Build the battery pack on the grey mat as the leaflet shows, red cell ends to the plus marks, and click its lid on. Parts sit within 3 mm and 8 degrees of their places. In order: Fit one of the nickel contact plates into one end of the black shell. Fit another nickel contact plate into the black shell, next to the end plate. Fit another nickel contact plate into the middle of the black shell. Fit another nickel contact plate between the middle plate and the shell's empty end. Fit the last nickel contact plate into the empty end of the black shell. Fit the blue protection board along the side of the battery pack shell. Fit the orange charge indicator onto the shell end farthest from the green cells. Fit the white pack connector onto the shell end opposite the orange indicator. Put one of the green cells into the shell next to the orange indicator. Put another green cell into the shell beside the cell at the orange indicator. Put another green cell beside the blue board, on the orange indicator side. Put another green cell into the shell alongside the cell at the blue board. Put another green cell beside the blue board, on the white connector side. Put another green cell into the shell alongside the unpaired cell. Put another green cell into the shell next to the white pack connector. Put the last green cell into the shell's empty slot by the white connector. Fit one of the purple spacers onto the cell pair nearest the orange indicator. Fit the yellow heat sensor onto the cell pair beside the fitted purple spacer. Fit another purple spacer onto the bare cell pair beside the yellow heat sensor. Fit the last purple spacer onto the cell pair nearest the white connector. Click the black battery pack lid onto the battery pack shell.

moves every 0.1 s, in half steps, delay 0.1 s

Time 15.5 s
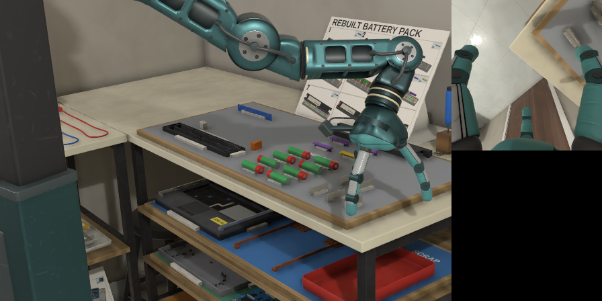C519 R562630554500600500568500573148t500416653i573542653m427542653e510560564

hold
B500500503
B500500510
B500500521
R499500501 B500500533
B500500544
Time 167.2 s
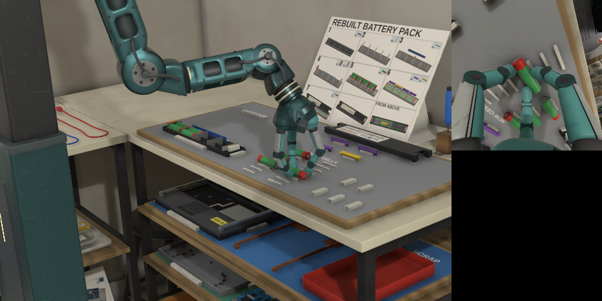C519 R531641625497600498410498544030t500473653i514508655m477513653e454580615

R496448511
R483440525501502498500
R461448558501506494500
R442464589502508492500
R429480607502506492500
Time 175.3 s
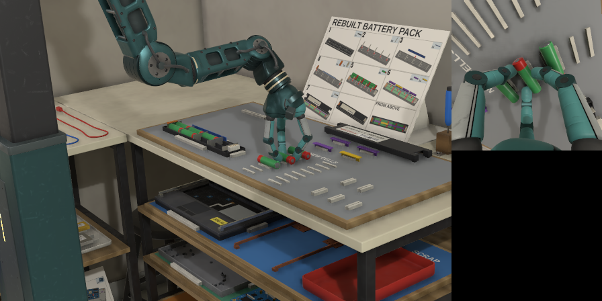C519 R527642651497600498410498543030t500474653i514508654m477514653e458578624

hold
hold
hold
R503488502
R501472503
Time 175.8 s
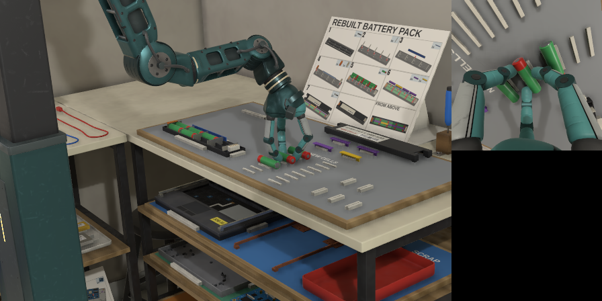C519 R527641651497600498410498543030t500474652i515509655m477513652e458578624

R496450507501502498500
R483440513499504497500
R455444536501506494500
R427462559503508490500
R408476575505508487500
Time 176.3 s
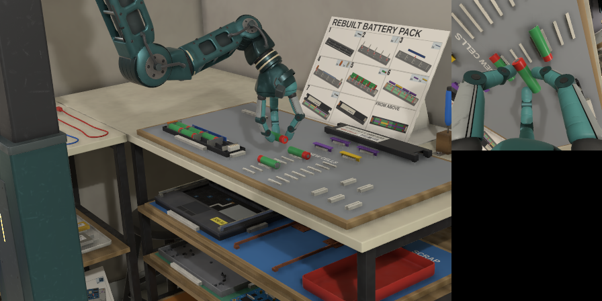C519 R519629658502600500412502547030t500474652i515508655m477513652e452579624

R403488580505506484500
R401496580505502484500
R399500579507498485500
R400506578507494485500
R405512573505492487500
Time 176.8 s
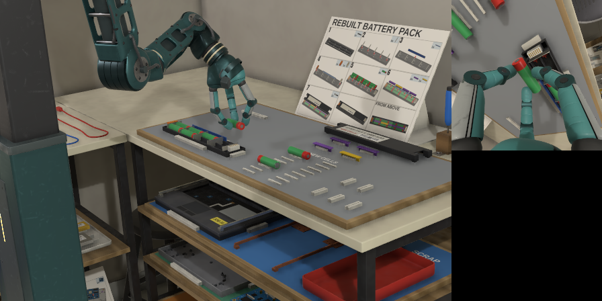C519 R494627678517599505413513548030t500474652i515508655m477513652e442581624

R415520563504492489500
R431524552503492490500
R457530533
R479532515501498498500
R492522505
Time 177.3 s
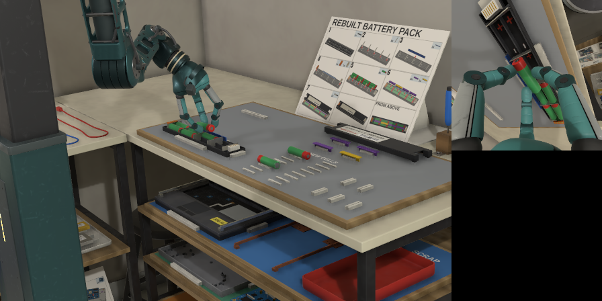C519 R479634689524597507412519544030t500474652i515508655m477513652e439580628

hold
hold
hold
R500502500502498501500
R500504500
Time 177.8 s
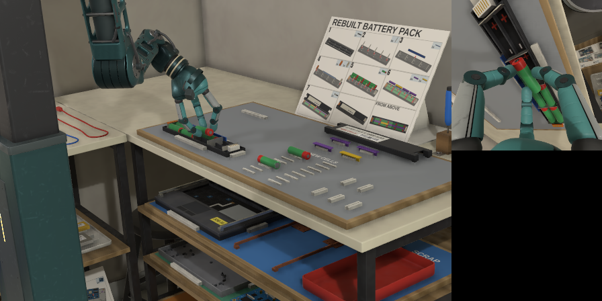C519 R479635690524597508412518543030t500474652i515508655m477513652e439580627

R501506498
R500506500
R499506502
R498504503
R499504502502500501500
